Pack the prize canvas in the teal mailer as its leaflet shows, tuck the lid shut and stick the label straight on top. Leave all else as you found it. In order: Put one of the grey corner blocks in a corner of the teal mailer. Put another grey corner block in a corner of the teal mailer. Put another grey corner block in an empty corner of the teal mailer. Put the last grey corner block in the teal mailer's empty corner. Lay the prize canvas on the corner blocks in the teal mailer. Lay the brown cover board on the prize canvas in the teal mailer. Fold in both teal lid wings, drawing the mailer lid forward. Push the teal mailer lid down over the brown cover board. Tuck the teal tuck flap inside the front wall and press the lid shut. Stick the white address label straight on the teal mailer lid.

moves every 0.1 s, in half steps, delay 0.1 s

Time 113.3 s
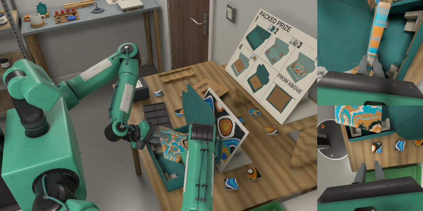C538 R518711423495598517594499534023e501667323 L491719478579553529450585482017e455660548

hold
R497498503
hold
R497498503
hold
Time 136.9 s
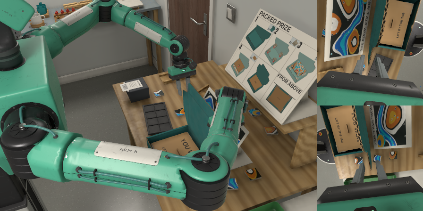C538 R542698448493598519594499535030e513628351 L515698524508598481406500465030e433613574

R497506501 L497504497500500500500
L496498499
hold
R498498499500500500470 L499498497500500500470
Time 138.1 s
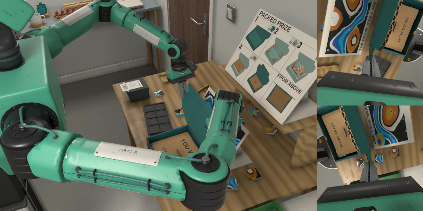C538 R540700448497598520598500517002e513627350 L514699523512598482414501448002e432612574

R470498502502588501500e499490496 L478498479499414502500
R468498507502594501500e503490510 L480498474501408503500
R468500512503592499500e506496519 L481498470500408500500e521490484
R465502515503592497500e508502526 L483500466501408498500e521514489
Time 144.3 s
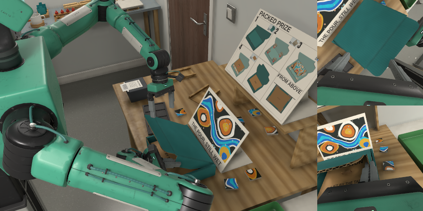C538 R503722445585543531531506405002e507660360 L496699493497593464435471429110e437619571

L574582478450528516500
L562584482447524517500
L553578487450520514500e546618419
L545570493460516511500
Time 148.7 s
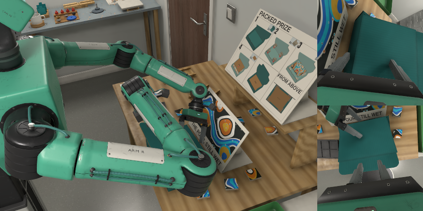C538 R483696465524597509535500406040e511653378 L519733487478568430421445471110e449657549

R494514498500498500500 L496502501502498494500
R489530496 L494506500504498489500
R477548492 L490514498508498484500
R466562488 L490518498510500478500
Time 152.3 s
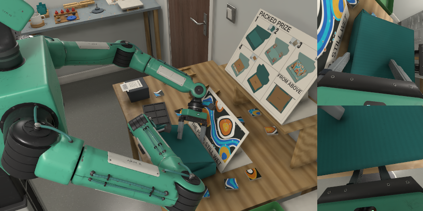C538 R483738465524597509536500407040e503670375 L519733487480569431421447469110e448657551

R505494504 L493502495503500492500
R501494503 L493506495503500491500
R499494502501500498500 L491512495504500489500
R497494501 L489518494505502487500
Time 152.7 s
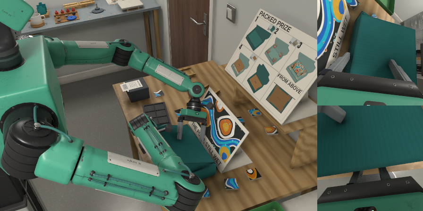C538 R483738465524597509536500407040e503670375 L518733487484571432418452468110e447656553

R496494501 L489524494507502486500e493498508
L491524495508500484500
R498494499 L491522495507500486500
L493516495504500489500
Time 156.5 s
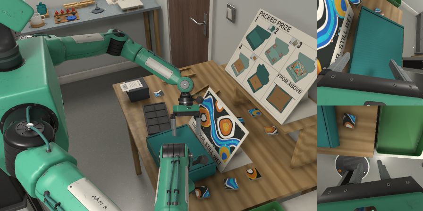C538 R504712393502600502556500417040e486634304 L512730497497583444411473464110e438646566

R516484455496496505500 L423488585543504492500e463422550
R508490477 L415496595550504492500e463422544
L414504597549504494500e461434537
L419508588544504497500e467452526
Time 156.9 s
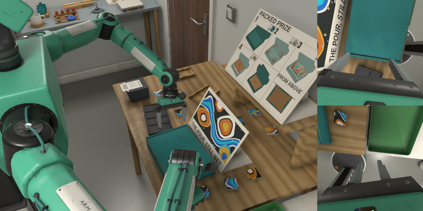C538 R506710387500600500558500419040e482632300 L495729516501597475409491461110e429630576

L426508580539502497500e472466520
L442506560530500498500e481478512
L459504543522500499500
R498498499 L479502522
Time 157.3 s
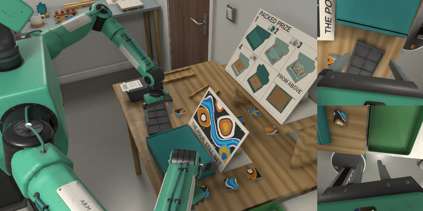C538 R506710387500600500558500418040e482632300 L483731529503600497408502460110e423624580

L491500507504500501500
hold
hold
L498500499 B500501500
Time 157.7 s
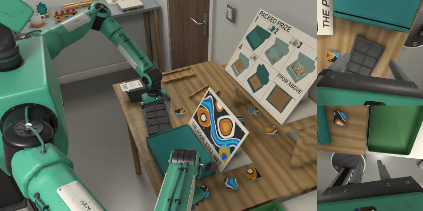C538 R506710387500600500558500418040e482632300 L482731530502600499408502460110e422624581

B497508500
B491520500
B484534500
B479545500
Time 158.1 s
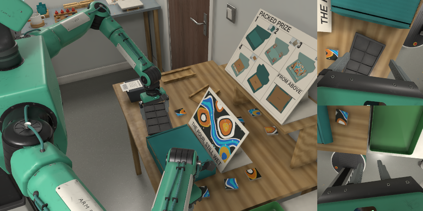C538 R503711390499600500558501418040e479632303 L479731533502600499408501460110e420624584

R491492507499498497500 B477551500
B477551500
R503502497 B479547500
B483538500
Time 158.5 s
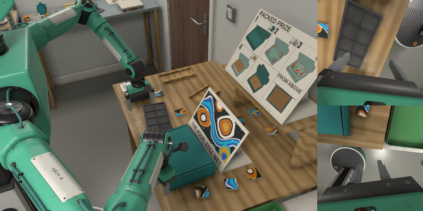C538 R485709409501600500559499419040e464632319 L461731552503600498408502460110e404624600

B488526500
B494512500
hold
hold
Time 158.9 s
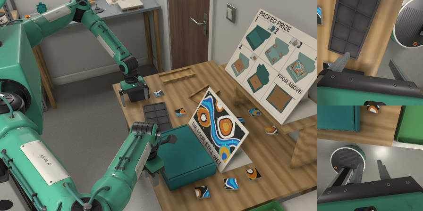C538 R479710416501600500558499419040e455632328 L455731559503600498408502460110e395624609

hold
hold
hold
L484498520503500491460e471508515
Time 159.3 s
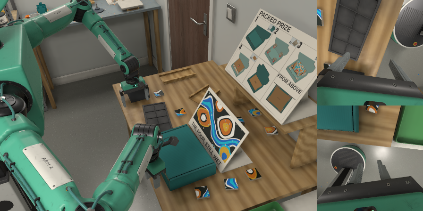C538 R479710415500600500559500419040e455632328 L455731558502600499408502460110e395624609

L474496537509500480460e439518529
L455494560515500471460e405516540
L442490577520500463466e383510541
L433488584521500459500e359516538
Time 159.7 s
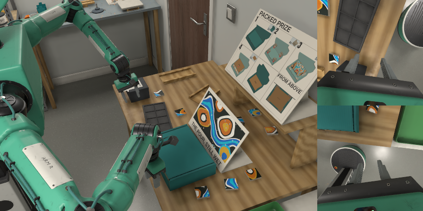C538 R479710416500600500558500419040e455632328 L447730570522597509411523462040e376627617

L429486589522500457500e341524528
L431488592521502452500
L437488586520506450500
L444488571516510455500
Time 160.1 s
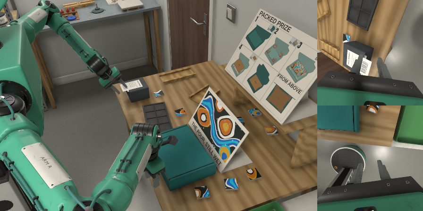C538 R479710416500600500558500419040e455632328 L434728586548585521421553468040e350630621

L455488554511510464500
L475496534506506479500
L493506519
L502506507501502498500
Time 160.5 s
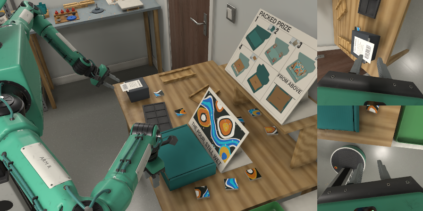C538 R479710416500600500558500419040e455632328 L426727597566571523433570476040e328628619

L501502503
hold
hold
L508512503
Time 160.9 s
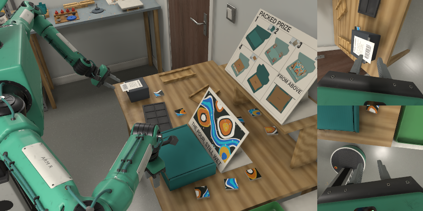C538 R479710416500600500559500419040e455632328 L426727597567571523433571476040e328629619

L520526509
L529528515
L529524515
L528514512
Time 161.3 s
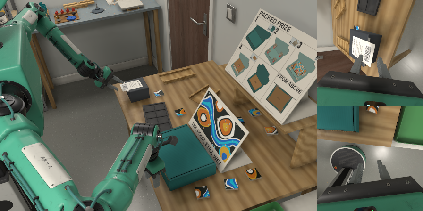C538 R479710416500600500559500419040e455632328 L432733600567571523433571476040e335632620

L526504510
L518498504
hold
hold
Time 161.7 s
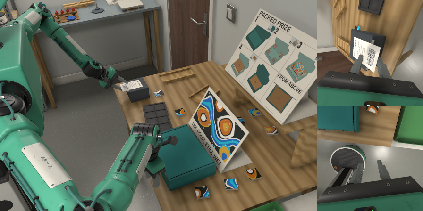C538 R479710416500600500558500419040e455632328 L436734602567571523433571476040e338633620

hold
L498498499500500500460
hold
hold
hold
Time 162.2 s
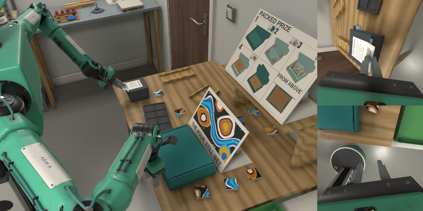C538 R479710416501600500559500419040e455632328 L435733601567571523433571476005e337632620

L502512501
hold
hold
hold
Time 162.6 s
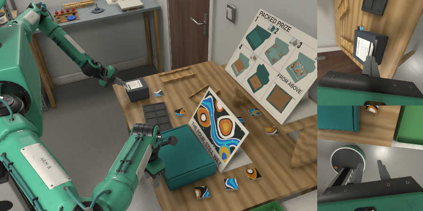C538 R479710415500600500559500419040e455632329 L436731602568569524435573477000e337632620

L496506499
L496482499
L499460496
L502444490
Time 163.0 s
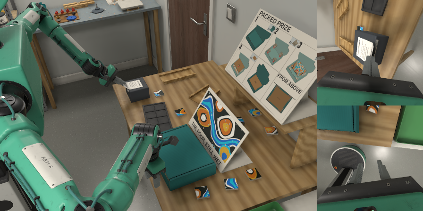C538 R480710416500600500558500419040e455633329 L436729602567570523434571476000e336631620

L507458475e506486502
L523480455
L537494439500498500500
L544496426499496502500
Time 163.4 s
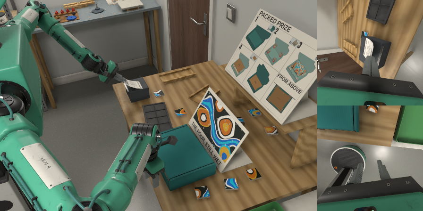C538 R479710415501600500558500419040e455632328 L440722595567571523433571476000e336629620

L548488415
L549484405500496500500e608518495
L553480400500496500500
L556480397500496500500
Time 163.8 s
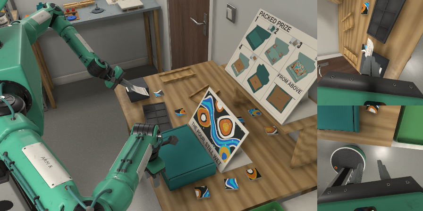C538 R479710416500600500558500419040e455632328 L452719574566571525434570474000e361634619

L556482399500496500500
L555482401498496499500e618522462
L554480398e620518452
L553480400501498498500e613520445
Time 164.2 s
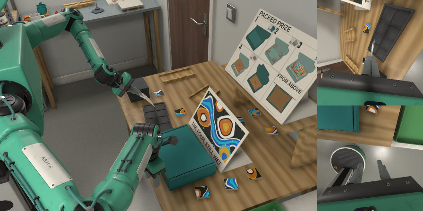C538 R479710416500600500558500419040e455632328 L463716556565571526434570472000e380638614

L553480396501498496500e610524438
L553480396501498496500e604526429
L551482399502500494500e595522426
L550484397503500492500e591522420
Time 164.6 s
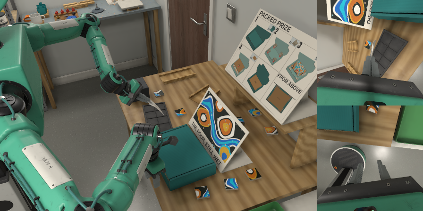C538 R479710415500600500558500419040e455632328 L477712531566569528437572472000e408644597

L548486396503502492500e584520415
L549488394502502494500e576520413
L549490399501502496500e569516410
L550492397e564512406
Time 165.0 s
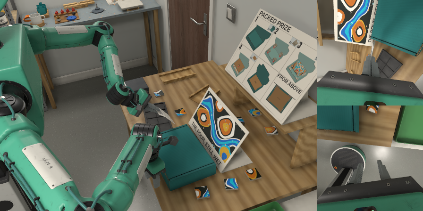C538 R479710415500600500558500419040e455632328 L488710509569566529439575474000e425648579

L550496397499502502500e556514405
L549502399499504504500e549510405
L548504403498504506500
L545500412497504508500
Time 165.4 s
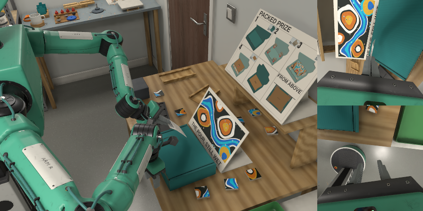C538 R479710415500600500558500419040e455632328 L499710487568568527437573474000e436650558

L531504432
L518508462497502501500
L508510484
hold
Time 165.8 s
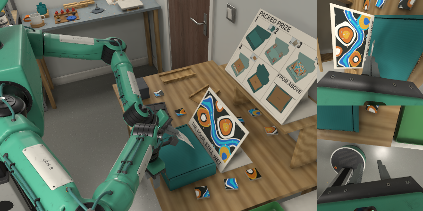C538 R479710415500600500558500419040e455632328 L505712477566570526435571474000e439652549

L497500501
hold
hold
L497508509499500502500
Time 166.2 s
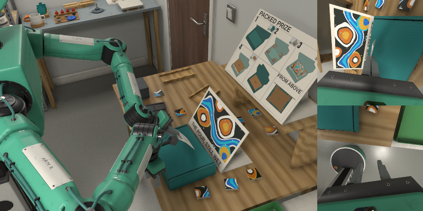C538 R479710415500600500559500419040e455632328 L505712477566570525435571474000e439652548

L498518516499498502500
L497526514
L492528504e498510493
L482532496
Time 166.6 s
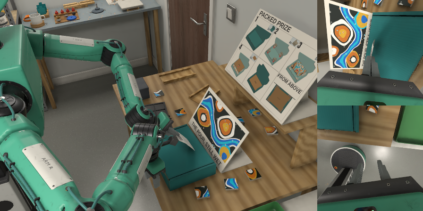C538 R479710415500600500558500419040e455632328 L504718479565571526434570474000e438655549

L475534493
L469540491
L471542492
L477540494
